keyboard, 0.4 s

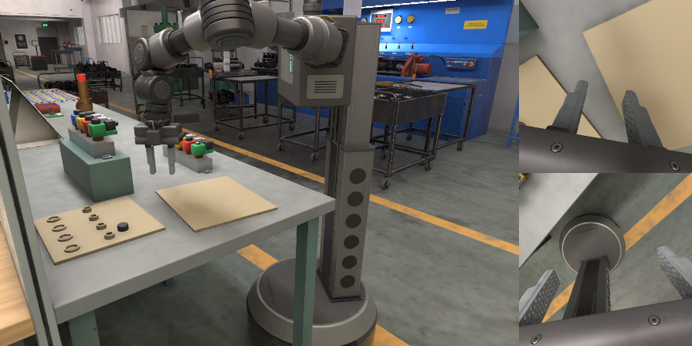R -129 90 1495, 0 100 0, -13 0 99, 110. L -256 314 918, 1 100 0, 100 -1 -6, 40. Base. Camera 1253, 0 33 94, 100 0 0

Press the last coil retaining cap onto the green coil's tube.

L> a25 f13 s91 q14
